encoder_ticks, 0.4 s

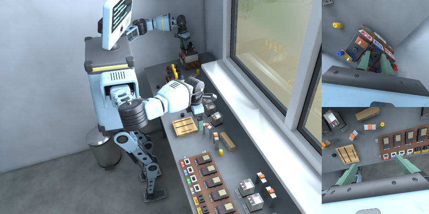R joints 1 109 8 119 107 -80 30, 333 -436 250, 0 1 -100, 0 -100 -1, 110. L joints 96 54 -89 67 -91 88 39, 537 457 166, 0 0 -100, -43 90 0, 31. Torso joints 512. Base. Camera 96 -1275 1113, 7 76 -65, 96 -22 -15
2056,3284,2139,3399,3260,1133,2390,110,3145,2657,1031,2816,1016,3050,2495,31,512,0,0,2048

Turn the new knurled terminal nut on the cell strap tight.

2058,3284,2139,3400,3260,1132,2390,110,3137,2659,1047,2819,1006,3055,3095,31,512,0,0,2048
